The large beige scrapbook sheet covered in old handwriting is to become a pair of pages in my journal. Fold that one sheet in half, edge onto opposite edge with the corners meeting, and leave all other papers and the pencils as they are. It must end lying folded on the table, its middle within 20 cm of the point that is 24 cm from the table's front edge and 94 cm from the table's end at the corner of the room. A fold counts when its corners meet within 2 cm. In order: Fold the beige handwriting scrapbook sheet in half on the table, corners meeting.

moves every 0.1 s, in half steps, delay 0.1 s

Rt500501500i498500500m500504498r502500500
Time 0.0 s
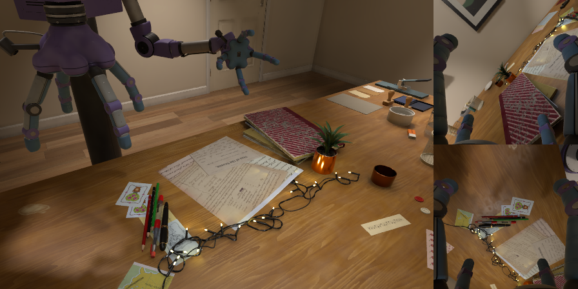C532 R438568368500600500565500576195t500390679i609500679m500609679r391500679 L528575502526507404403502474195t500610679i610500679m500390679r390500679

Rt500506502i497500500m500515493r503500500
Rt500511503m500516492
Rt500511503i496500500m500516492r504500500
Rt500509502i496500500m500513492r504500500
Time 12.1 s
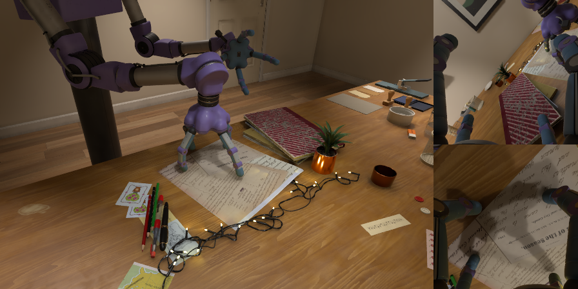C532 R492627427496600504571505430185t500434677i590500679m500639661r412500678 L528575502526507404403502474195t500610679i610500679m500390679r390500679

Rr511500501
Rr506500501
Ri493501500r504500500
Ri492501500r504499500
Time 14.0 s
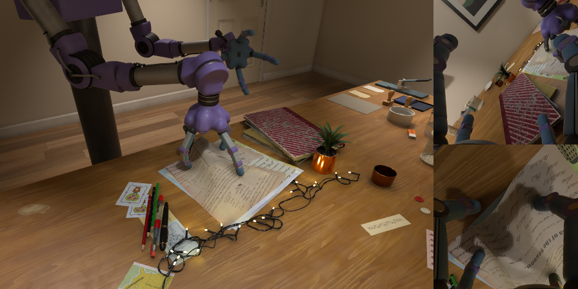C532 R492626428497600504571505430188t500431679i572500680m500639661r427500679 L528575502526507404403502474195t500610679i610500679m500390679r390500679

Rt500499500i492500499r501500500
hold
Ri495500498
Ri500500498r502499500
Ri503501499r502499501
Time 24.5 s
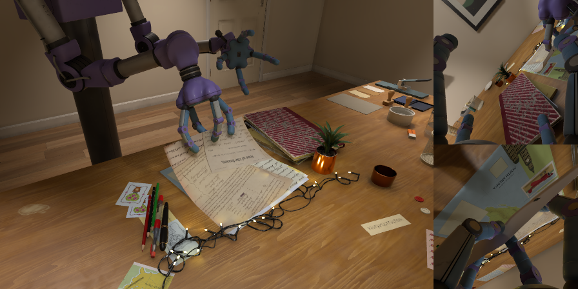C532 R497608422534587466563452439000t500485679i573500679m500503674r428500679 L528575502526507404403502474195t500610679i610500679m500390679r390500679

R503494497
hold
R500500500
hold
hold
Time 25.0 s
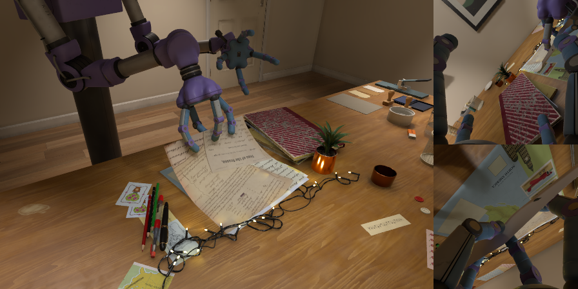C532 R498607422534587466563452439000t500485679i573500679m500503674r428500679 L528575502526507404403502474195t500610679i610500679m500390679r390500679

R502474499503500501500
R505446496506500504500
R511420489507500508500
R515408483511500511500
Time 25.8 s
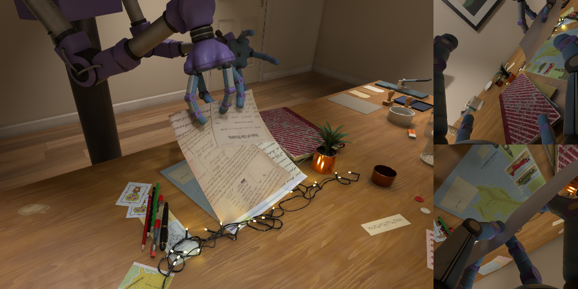C532 R506580414525594476567465434000t500485679i573500679m500503673r428500679 L528575502526507404403502474195t500610679i610500679m500390679r390500679

R567498431510500509500
R568516433510500509500
R554538447511500511500
R540554461511498511500
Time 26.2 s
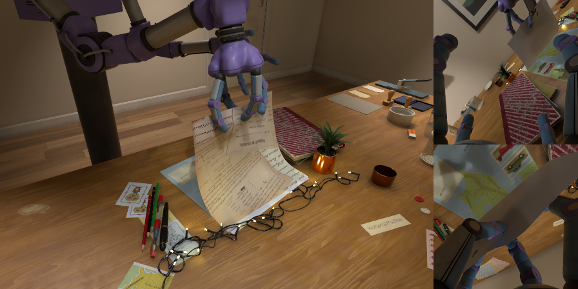C532 R519583401516597484569477432000t500484679i573500679m500503674r428500679 L528575502526507404403502474195t500610679i610500679m500390679r390500679

R529560469511498511500
R520558479510500509500
R513550489508500503500
R507528495
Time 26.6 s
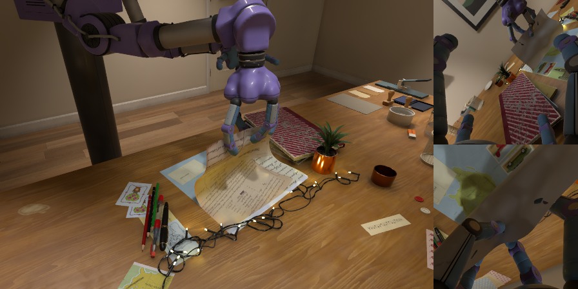C532 R523595397508599492571488430000t500484679i573500679m500503673r428500679 L528575502526507404403502474195t500610679i610500679m500390679r390500679

R501510497499500498500
hold
hold
hold
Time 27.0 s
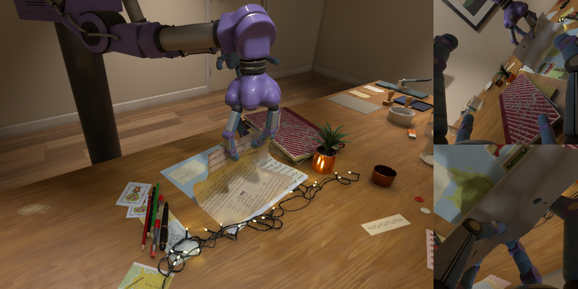C532 R524597396509599491571488430000t500484679i573500679m500503673r428500679 L528575502526507404403502474195t500610679i610500679m500390679r390500679

Rt500494500i507500500m500509506r493500500
Rt500489499m500512506
Rt500489499m500511505
Rt500482503
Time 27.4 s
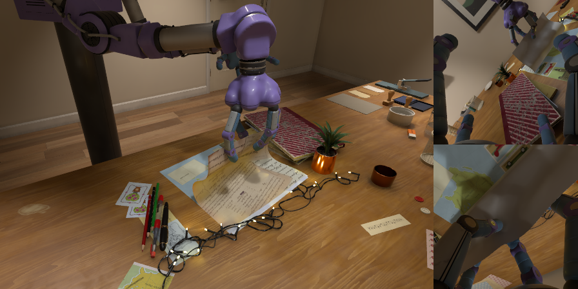C532 R524597396509599491571487430018t500475678i579500679m500513679r422500679 L528575502526507404403502474195t500610679i610500679m500390679r390500679

Rt500477505
Rt500476504
Rt500478502
Rt500479500
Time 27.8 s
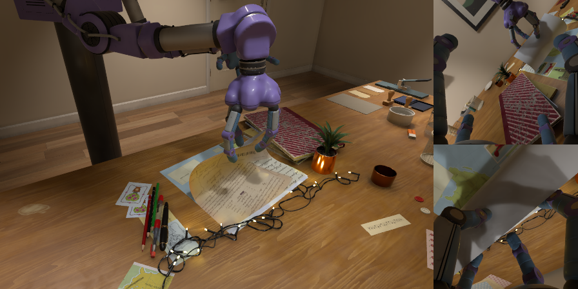C532 R524597396509599491571487430048t500448683i579500679m500515679r421500679 L528575502526507404403502474195t500610679i610500679m500390679r390500679

Rt500478499
Rt500479498r499500500
Rt500479497
Rt500483497
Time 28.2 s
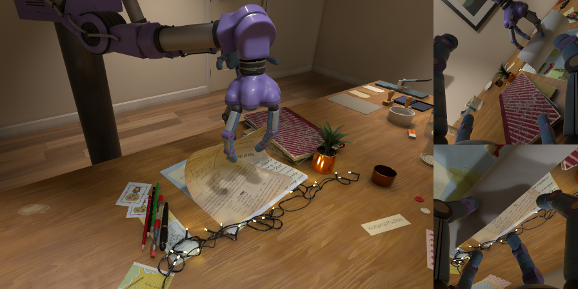C532 R524597396509599491571487430075t500421682i579500679m500515679r421500679 L528575502526507404403502474195t500610679i610500679m500390679r390500679

Rt500490497
R501504502497500499500
R496520506493504494500
R493532509489506489500
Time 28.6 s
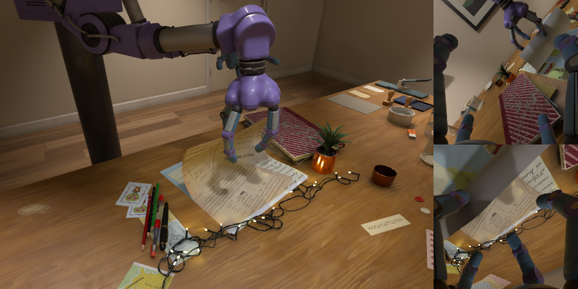C532 R524598397511599489570485430085t500411679i579500679m500515679r420500679 L528575502526507404403502474195t500610679i610500679m500390679r390500679

R495528504484506487500
R504514499483506485500
R514506486483504485500
R522502474486500486500
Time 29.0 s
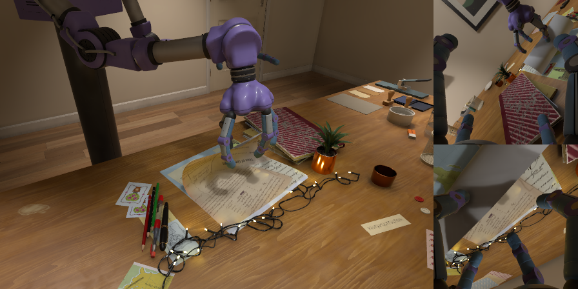C532 R524602396520595478564470430085t500410679i579500679m500515679r420500679 L528575502526507404403502474195t500610679i610500679m500390679r390500679

R527498470487500488500
R526496468490500491500
R529496469491500493500
R525496471493500492500
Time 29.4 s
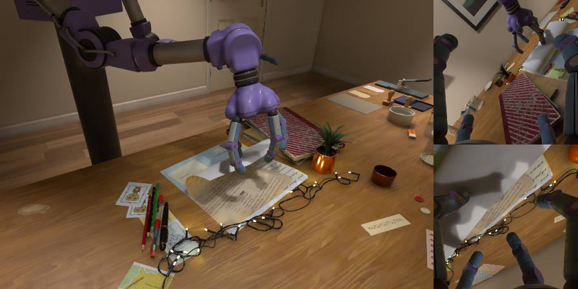C532 R531601389527592471562460432085t500411679i579500679m500515679r420500679 L528575502526507404403502474195t500610679i610500679m500390679r390500679

R513498484
R504498494
hold
hold
hold
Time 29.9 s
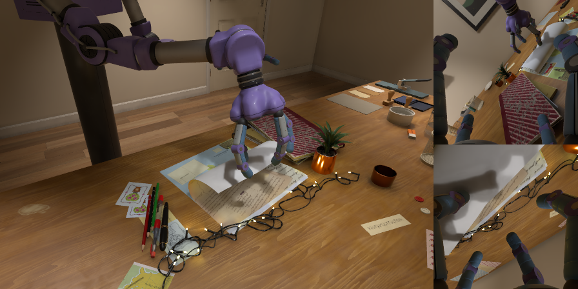C532 R533601387529591469561458433085t500411679i579500679m500515679r420500679 L528575502526507404403502474195t500610679i610500679m500390679r390500679

Rt500506501
Rt500531501
Rt500516505
Rt500510506
Rt500510505
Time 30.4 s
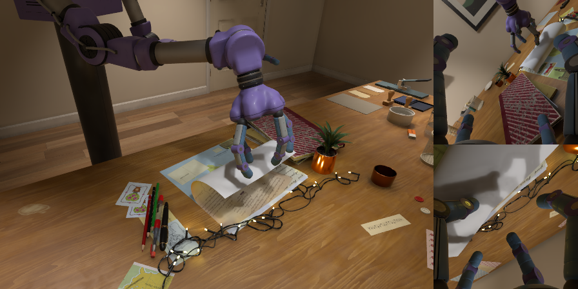C532 R533601387529591469561458433064t500431682i579500679m500515679r420500679 L528575502526507404403502474195t500610679i610500679m500390679r390500679

Rt500511505
Rt500515503
Rt500517501
Rt500522499
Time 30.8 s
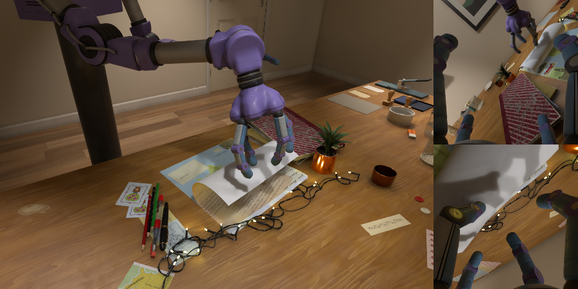C532 R533601387529591469561458433052t500444688i579500679m500515679r420500679 L528575502526507404403502474195t500610679i610500679m500390679r390500679

Rt500523497
Rt500523496
Rt500524494
Rt500521493
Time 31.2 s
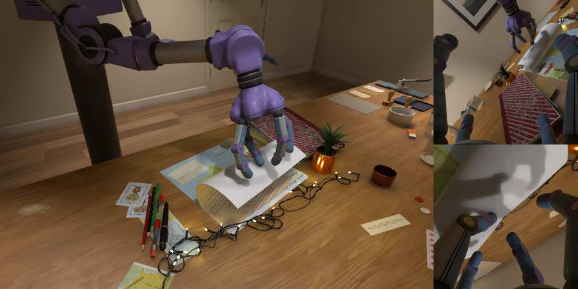C532 R533601387529591469561458433023t500473685i579500679m500515679r420500679 L528575502526507404403502474195t500610679i610500679m500390679r390500679

R497502503501500502500
R491504510505500507500
R485506517510500509500
R482506520513500510500
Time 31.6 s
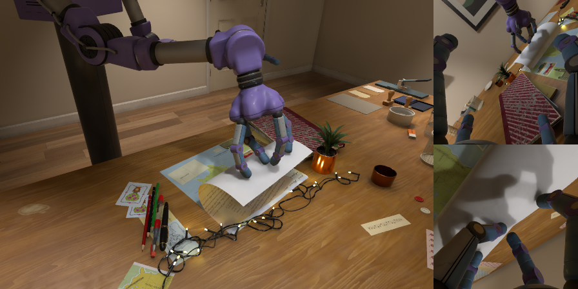C532 R531602388526592471562461432006t500490679i579500679m500515679r420500679 L528575502526507404403502474195t500610679i610500679m500390679r390500679

R480508521513500512500
R483508522513500512500
R483508522513500512500
R482506520513500512500
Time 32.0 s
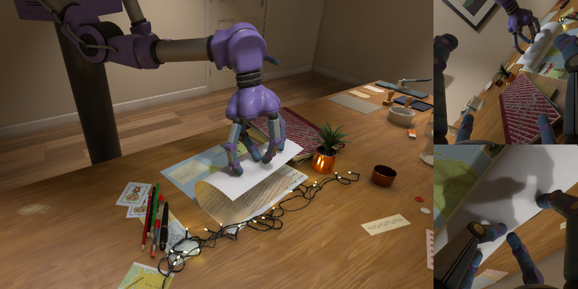C532 R527604393518596480565473429005t500490679i579500679m500515679r420500679 L528575502526507404403502474195t500610679i610500679m500390679r390500679

R482508520514500514500
R480508521514500514500
R480508521513500512500
R482506520513500512500
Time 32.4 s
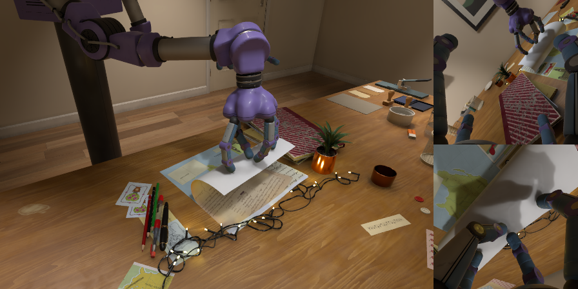C532 R522605398509599489567486427005t500490679i579500679m500515679r420500679 L528575502526507404403502474195t500610679i610500679m500390679r390500679

R482508520513500512500
R482508520513500512500
R480508521513500512500
R482506520513500512500
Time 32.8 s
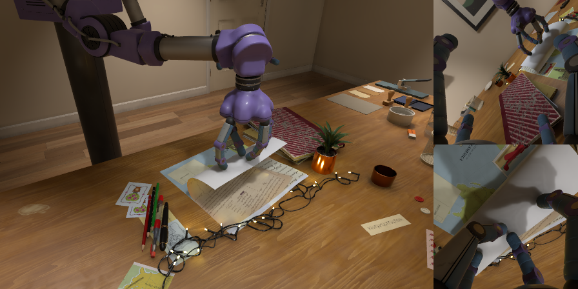C532 R519607402502600498568497427005t500490679i579500679m500515679r420500679 L528575502526507404403502474195t500610679i610500679m500390679r390500679

R482508520513500512500
R482508520513500512500
R483508517513500510500
R491504510
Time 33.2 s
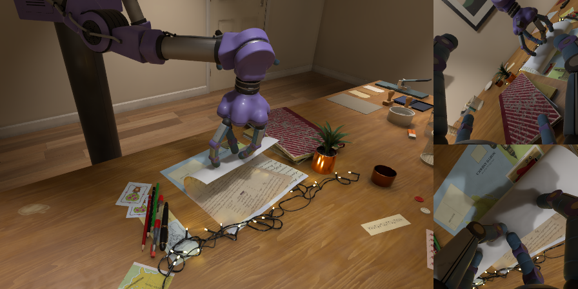C532 R514609407493600507567510427005t500490679i579500679m500515679r420500679 L528575502526507404403502474195t500610679i610500679m500390679r390500679

hold
R500500500501500502500
hold
hold
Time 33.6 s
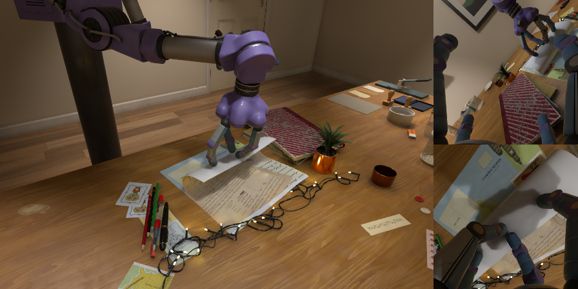C532 R513609408490599510567514427005t500490679i579500679m500515679r420500679 L528575502526507404403502474195t500610679i610500679m500390679r390500679

Rm500508500
hold
Rm500511503
Rm500519507
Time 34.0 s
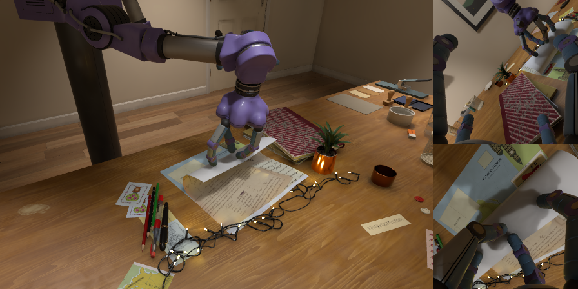C532 R513609408490599510567514427011t500490679i579500679m500521679r420500679 L528575502526507404403502474195t500610679i610500679m500390679r390500679

Rm500519506
Rm500519505
Rm500520504
Rm500520503
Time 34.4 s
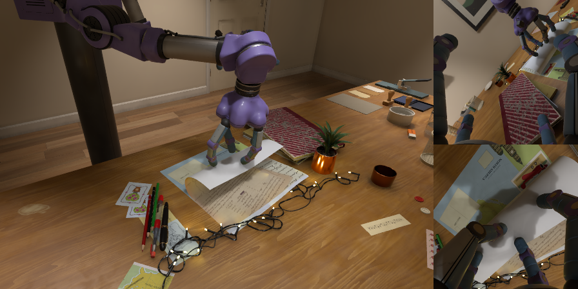C532 R513609408490599510567514427032t500490679i579500679m500542686r420500679 L528575502526507404403502474195t500610679i610500679m500390679r390500679

Rm500520502
Rm500520501
Rm500520500
Rm500519499
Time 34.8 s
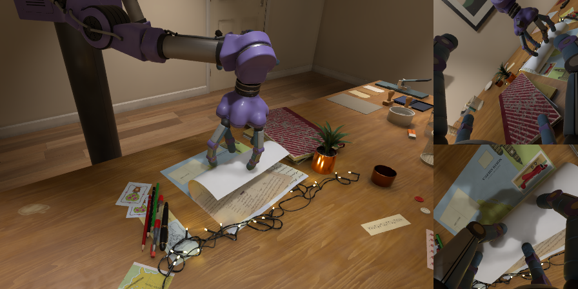C532 R513609408490599510567514427057t500490679i579500679m500566689r420500679 L528575502526507404403502474195t500610679i610500679m500390679r390500679

Rm500517498
R500500500499500498500m500515497
R502500495493500494500m500514497
R506502487487500490500m500513496
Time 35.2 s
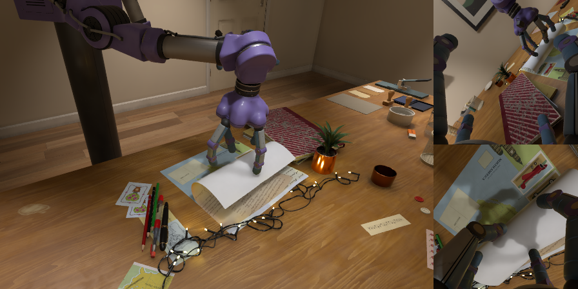C532 R513609408491599510567514427075t500490679i579500679m500585687r420500679 L528575502526507404403502474195t500610679i610500679m500390679r390500679

R508502486487502488500m500513496
R509502486486502486500m500513495
R509504486486500486500m500514495
R509506486484500487500m500513495
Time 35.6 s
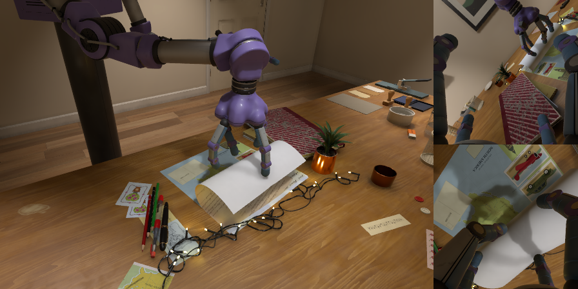C532 R515609404501600499567499426093t500490679i579500679m500602682r420500679 L528575502526507404403502474195t500610679i610500679m500390679r390500679

R509508486484500487500
R510508487484500487500
R510512487486500486500
R512518487487500488500
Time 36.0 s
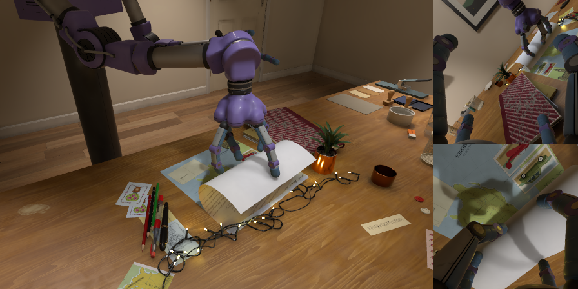C532 R518611401511599488566484427103t500490679i579500679m500613678r420500679 L528575502526507404403502474195t500610679i610500679m500390679r390500679

R509522490487500490500
R505524496490500491500
R496526501
R490524508501500502500
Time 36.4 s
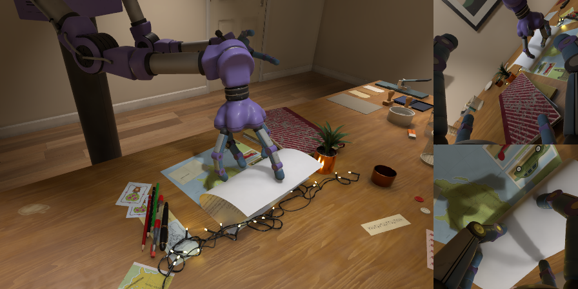C532 R520616399517597481565474428103t500490679i579500679m500613678r420500679 L528575502526507404403502474195t500610679i610500679m500390679r390500679

R487522516504500505500
R485520517
R491512510503500501500
hold
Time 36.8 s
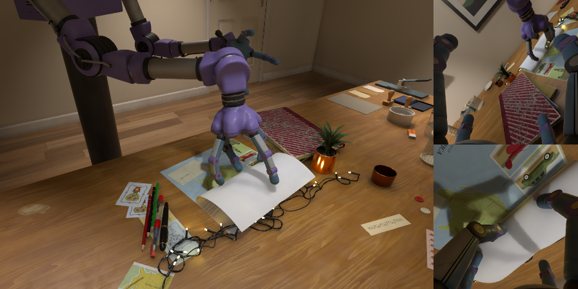C532 R517620402515597483565477428103t500490679i579500679m500613678r421500679 L528575502526507404403502474195t500610679i610500679m500390679r390500679

hold
hold
hold
hold
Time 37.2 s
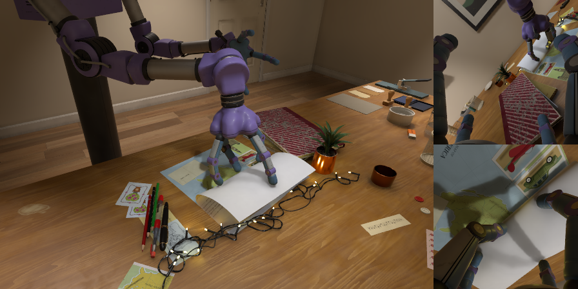C532 R517620402515597483565478428103t500490679i579500679m500613678r420500679 L528575502526507404403502474195t500610679i610500679m500390679r390500679

hold
hold
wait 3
R497508503503500503500
R494514507507500506500
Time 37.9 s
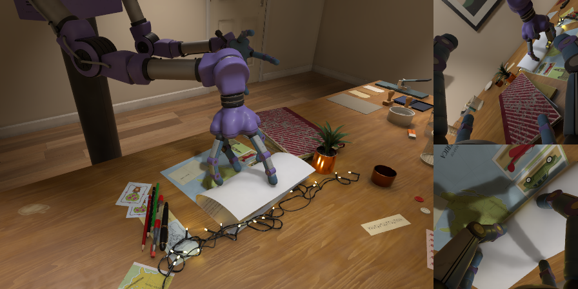C532 R517620402515598484565478428103t500490679i579500679m500613678r420500679 L528575502526507404403502474195t500610679i610500679m500390679r390500679

R494516507507500508500
R495516504507500508500
R495518504509500507500
R497520503509500507500
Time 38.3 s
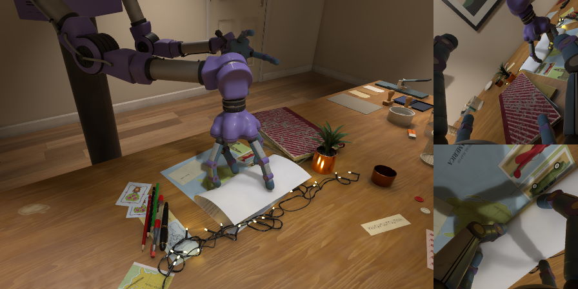C532 R516623404510599489566485427103t500490679i579500679m500613678r420500679 L528575502526507404403502474195t500610679i610500679m500390679r390500679

R496526501510500509500
R498524501508500510500
R498514501505500507500
R496512501
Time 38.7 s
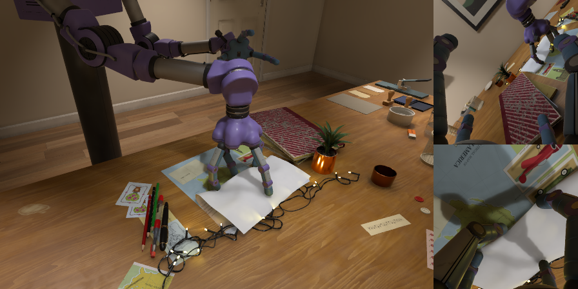C532 R515626404504600496567494426103t500490678i579500679m500613678r421501679 L528575502526507404403502474195t500610679i610500679m500390679r390500679

hold
hold
R496498501500502500500
R495484504499502498500
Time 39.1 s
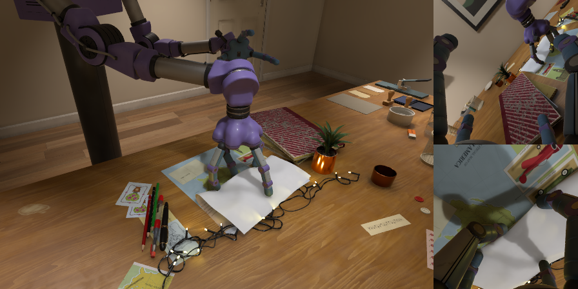C532 R515626405504600496567494426104t500490679i579500679m500613678r421501679 L528575502526507404403502474195t500610679i610500679m500390679r390500679

R497464503497500497500
R497452503495500498500
R499446503497500497500
R497452503497500499500
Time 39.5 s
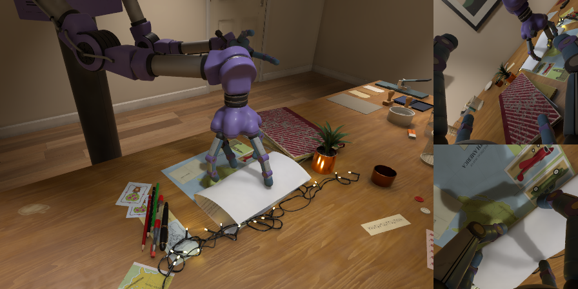C532 R514617405507600493567491426104t500490679i580500679m500613678r420500679 L528575502526507404403502474195t500610679i610500679m500390679r390500679

R498468501497500499500
hold
hold
hold
